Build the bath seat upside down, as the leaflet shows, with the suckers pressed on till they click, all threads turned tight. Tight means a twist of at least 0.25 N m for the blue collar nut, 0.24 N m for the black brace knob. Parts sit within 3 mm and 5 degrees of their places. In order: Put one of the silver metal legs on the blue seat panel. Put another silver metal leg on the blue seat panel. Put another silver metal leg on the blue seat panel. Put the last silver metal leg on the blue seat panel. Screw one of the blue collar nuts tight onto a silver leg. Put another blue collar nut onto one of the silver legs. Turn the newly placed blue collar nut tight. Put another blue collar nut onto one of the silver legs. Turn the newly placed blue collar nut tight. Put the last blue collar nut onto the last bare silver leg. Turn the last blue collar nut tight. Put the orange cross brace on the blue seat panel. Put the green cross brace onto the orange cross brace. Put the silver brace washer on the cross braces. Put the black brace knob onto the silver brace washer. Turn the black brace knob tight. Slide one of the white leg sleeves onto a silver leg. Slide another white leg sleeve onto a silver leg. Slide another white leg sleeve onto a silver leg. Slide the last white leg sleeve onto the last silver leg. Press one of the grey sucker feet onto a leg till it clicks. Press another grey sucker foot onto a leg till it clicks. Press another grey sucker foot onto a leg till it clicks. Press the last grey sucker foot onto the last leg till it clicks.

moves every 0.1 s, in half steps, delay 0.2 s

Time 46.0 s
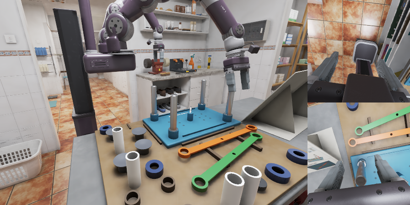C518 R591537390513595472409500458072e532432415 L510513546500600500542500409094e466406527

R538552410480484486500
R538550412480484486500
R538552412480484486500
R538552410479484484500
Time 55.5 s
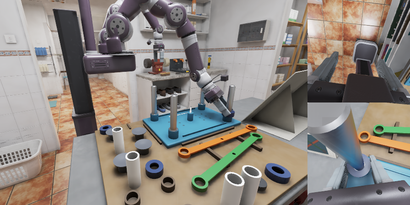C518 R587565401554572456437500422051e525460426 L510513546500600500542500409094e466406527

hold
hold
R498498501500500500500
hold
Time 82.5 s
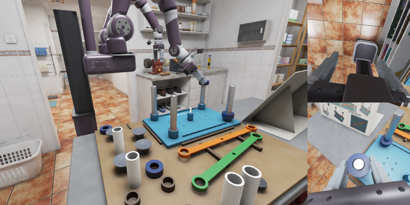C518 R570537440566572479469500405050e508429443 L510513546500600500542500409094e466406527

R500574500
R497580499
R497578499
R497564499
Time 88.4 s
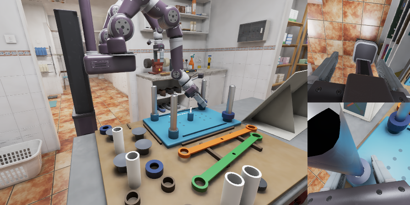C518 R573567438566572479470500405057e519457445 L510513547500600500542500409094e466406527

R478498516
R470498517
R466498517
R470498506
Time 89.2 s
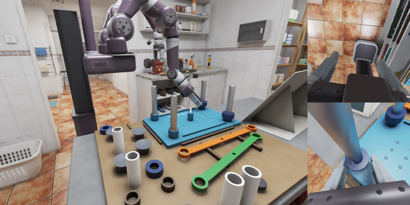C518 R566567441566572479469500405056e516457448 L510513546500600500542500409094e466406527

R534500481500502500500
R527500492
R513498508
R497498514
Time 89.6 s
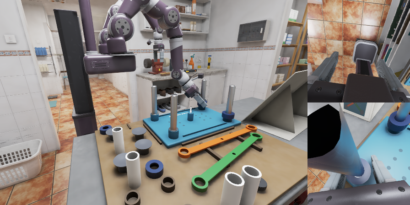C518 R573567438566572479470500405057e519457445 L510513547500600500542500409094e466406527

R478498516
R469498515
R466498517
R470498506
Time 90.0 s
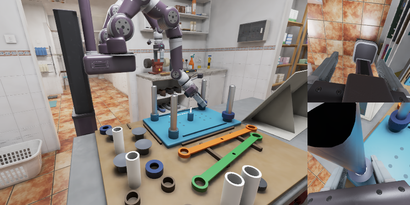C518 R571567440566572479469500405056e519457447 L511513546500600500542500409094e466406527

R480498492
R498498482
R519498482
R532500482
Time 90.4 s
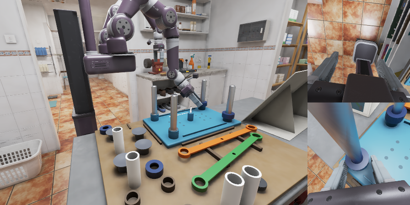C518 R566567440566572479469500405056e516457448 L510513546500600500542500409094e466406527

R534500481
R527498492
R513498508
R497498514
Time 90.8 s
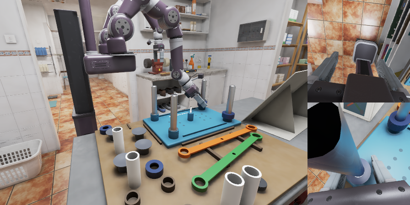C518 R573568438566572479470500405057e519458445 L510513547500600500542500409094e466406527

R478498516
R467498516
R463498515
R473498514
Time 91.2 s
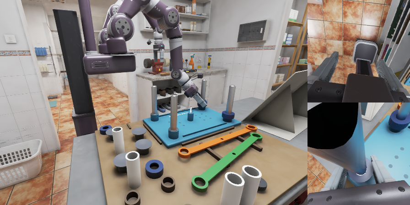C518 R571567440566572478469500405057e519458447 L511513546500600500542500409094e466406527

hold
R496498506
hold
hold
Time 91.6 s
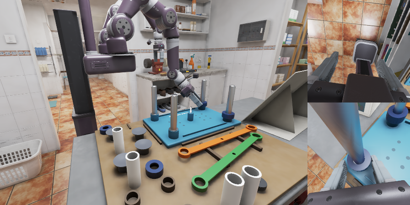C518 R567567442566572478469500405057e516457449 L510513546500600500542500409094e466406527

R499498503
R495498493
R495500485
R508500482
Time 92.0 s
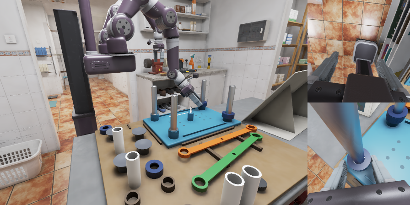C518 R567567441566572478469500405056e516457449 L510513546500600500542500409094e466406527

R526498482
R532498482
R533498484
R521498499
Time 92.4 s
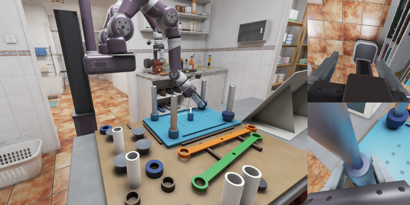C518 R570568439566572479470500405057e518457446 L510513547500600500542500409094e466406527

R507498512
R489498517
R474498518
R467498516
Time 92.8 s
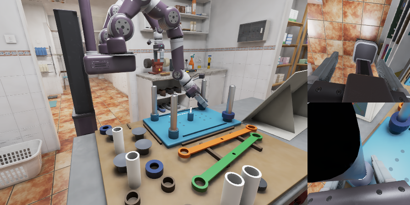C518 R573568439566572478469500405057e519458445 L510513546500600500542500409094e466406527

R464498513
R475498501
R487498488
R506500481
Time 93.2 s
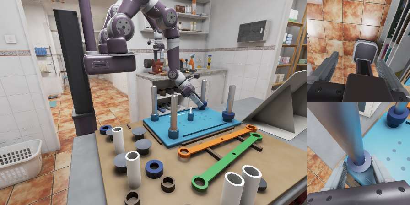C518 R567568441566572479469500405056e517457448 L511513546500600500542500409094e466406527

R526500482
R534500481
R531500485
R521498499
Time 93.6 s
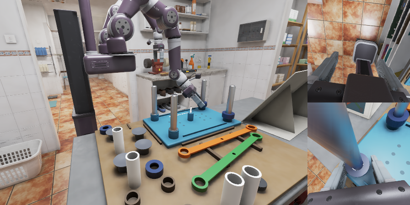C518 R570568439566572479470500405057e518457446 L510513547500600500542500409094e466406527

R509498512
R490498514
R474498516
R466498517
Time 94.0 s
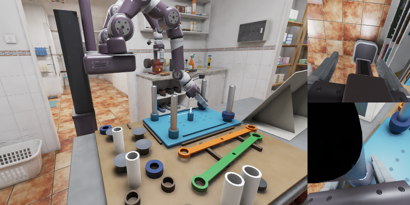C518 R574568439566572478469500405057e519458445 L510513546500600500542500409094e466406527

R464498513
R473498501
R486498486
R508500480
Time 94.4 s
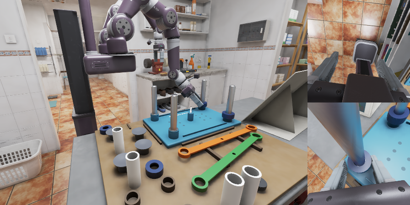C518 R567568441566572478469500405056e517457448 L511513546500600500542500409094e466406527

R524500483
R530500483
R531498487
R523498498
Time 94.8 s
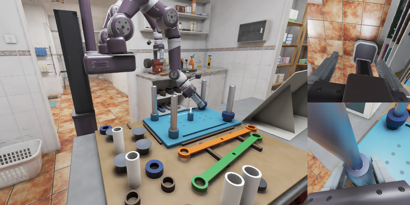C518 R570568439566572479470500405057e518457446 L510513547500600500542500409094e466406527

R509498512
R489498517
R474498516
R466498517
